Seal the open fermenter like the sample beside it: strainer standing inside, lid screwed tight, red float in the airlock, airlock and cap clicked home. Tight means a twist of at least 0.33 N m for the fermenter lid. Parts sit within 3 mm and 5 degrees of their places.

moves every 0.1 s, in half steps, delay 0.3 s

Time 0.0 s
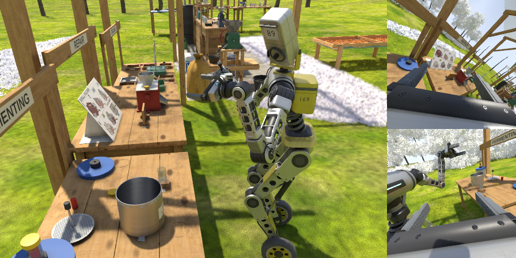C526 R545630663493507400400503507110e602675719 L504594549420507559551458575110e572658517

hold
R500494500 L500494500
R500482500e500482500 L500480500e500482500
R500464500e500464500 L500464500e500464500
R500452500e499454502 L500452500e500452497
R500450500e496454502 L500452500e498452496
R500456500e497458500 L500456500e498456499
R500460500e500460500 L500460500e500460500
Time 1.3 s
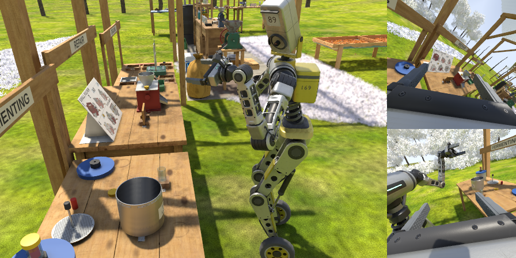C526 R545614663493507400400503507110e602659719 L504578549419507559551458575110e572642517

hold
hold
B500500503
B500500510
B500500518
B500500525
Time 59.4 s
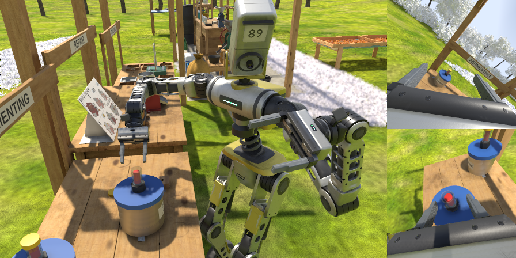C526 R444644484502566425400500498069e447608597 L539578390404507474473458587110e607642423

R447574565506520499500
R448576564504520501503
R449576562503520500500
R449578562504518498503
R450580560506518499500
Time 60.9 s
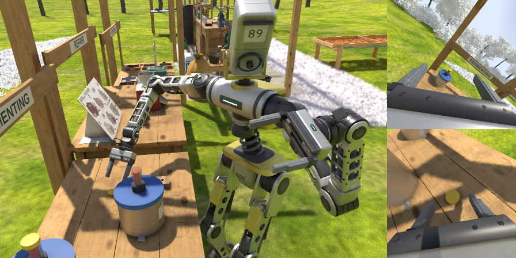C526 R413692524472572437408500540081e456613612 L539578390404507474473458587110e607642423

hold
R495518487503500500497
R488536472503500500485
R487544466
R488542472500500500497
R492538480
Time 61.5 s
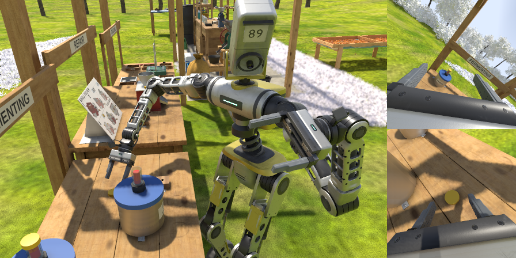C526 R412696521473573438408500540066e454616609 L539578390404507474473458587110e607642423

R495528487
R495516494
hold
R500500500
hold
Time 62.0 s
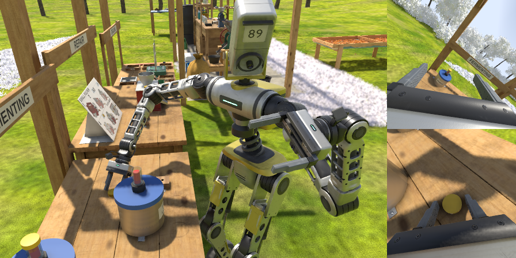C526 R409705516473573438408500540063e452622602 L539578390404507474473458587110e607642423

hold
R500500500500500500460
R500500500500500500460
R500500500500500500460
R500500500500500500490
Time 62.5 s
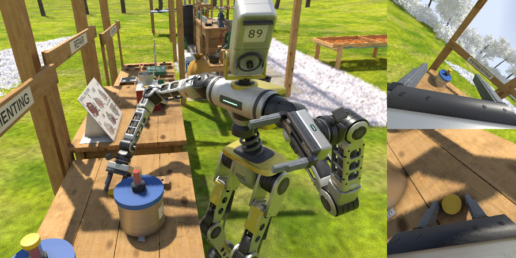C526 R409705516473573438408500540052e452622602 L539578390404507474473458587110e607642423

R500500500500500500490
R500500500500500500490
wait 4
R500472500
R501442498
R506416495
R512402486500498500500
R519394479500494500500
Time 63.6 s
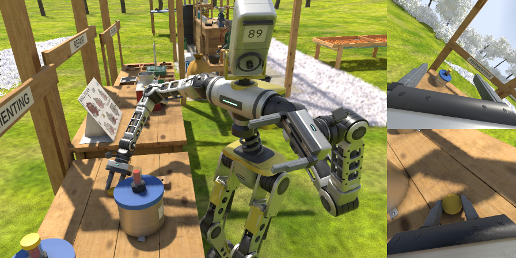C526 R409699516473573438409500540045e452619604 L539578390404507474473458587110e607642423

R527396472500492500500
R532400464500492500500
R538404460500492500500e493474495
R541408455500490500500
R546412452500490500500
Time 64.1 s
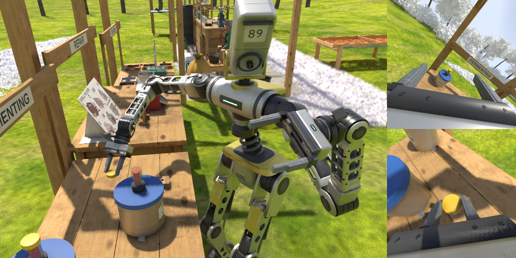C526 R415672510475573437407500536045e454611609 L539578390404507474473458587110e607642423

R552416443498490499500
R554420440498488499500
R558428438500488500500
R562434436500488500500
R567442429500486500500
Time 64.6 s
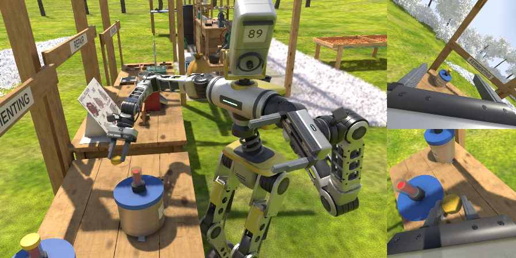C526 R428648496481573434404500527045e450607603 L539578390404507474473458587110e607642423

R568452428500486500500e474484426
R565480431500486500500
R556504441498488499500
R532524464498492499500
R512528486
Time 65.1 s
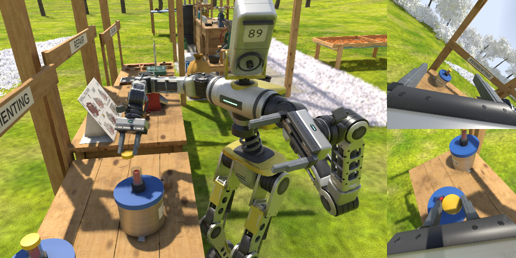C526 R445635478489573433401499515045e443604586 L539578390404507474473458587110e607642424

R504520498
R501508498
R500502500
hold
hold
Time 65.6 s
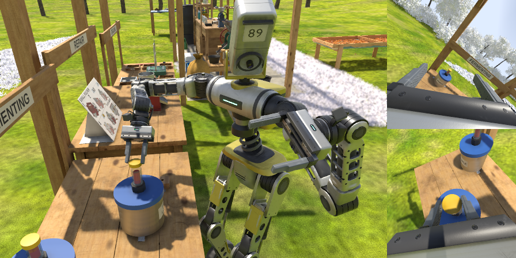C526 R450640473492573432401500512045e442607581 L539578390404507474473458587110e607642424

hold
hold
R499512502
R500522503
R500524503
R500518500
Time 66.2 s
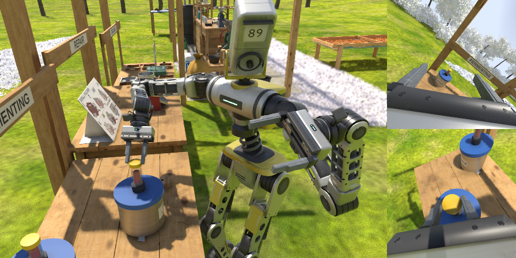C526 R450640473492573432401500512045e442607581 L539578390404507474473458587110e607642424

R500516500
R500514500
R500508500
hold
hold
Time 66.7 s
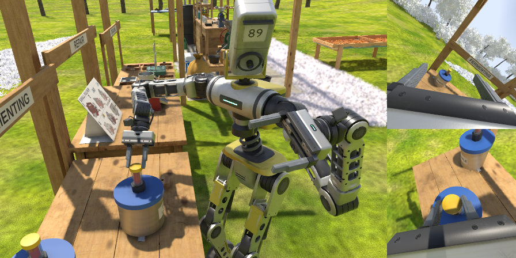C526 R450646473492573432401500511045e442610582 L539578390404507474473458587110e607642424

R500508497
R500516497
R500524497
R499530494503500500500
R499536492
R499542492
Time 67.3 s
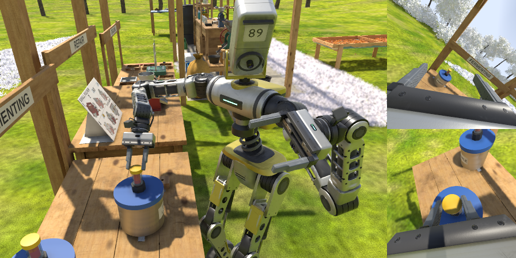C526 R450646473492572431401500512045e442610582 L539578390404507474474458587110e607642424

R499542492
hold
hold
hold
R500522497e498496489
